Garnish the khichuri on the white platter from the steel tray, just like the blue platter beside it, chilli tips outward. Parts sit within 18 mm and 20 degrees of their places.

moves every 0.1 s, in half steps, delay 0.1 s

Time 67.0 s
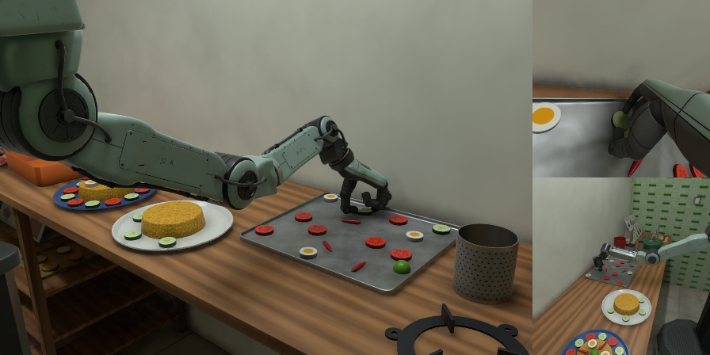C519 R560637563500600500599500513020t523529629i523583630m508553585r487549576e478584486

hold
R497492499
R495484498
R478480496500496500500
R457480491500492500500
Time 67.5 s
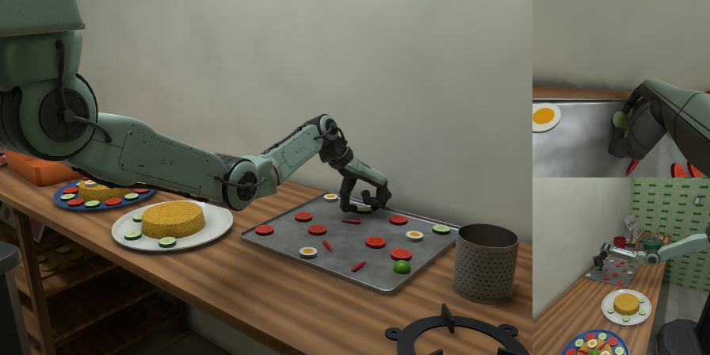C519 R559635563500600500599500513020t523529629i523583631m508553584r487549575e478585486

R441484486500490500500
R431486484498490501500
R421490482498488501500
R407492481498486501500
R398494476498484501500
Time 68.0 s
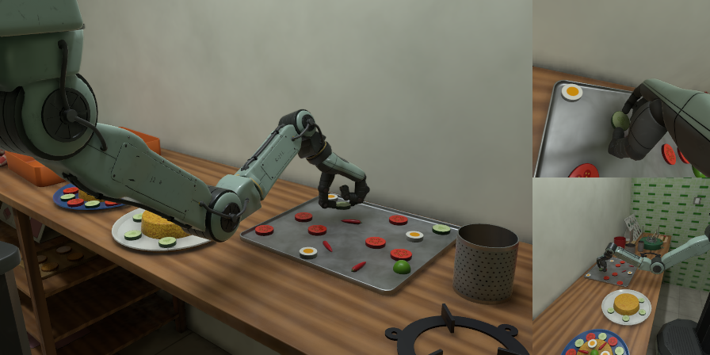C519 R543631559501600500598499522020t523529629i523583631m508553584r487549575e468600480

R396492477498484501500
R396494477499486503500
R396496477499486503500
R396498477498484501500
R393498476498484501500
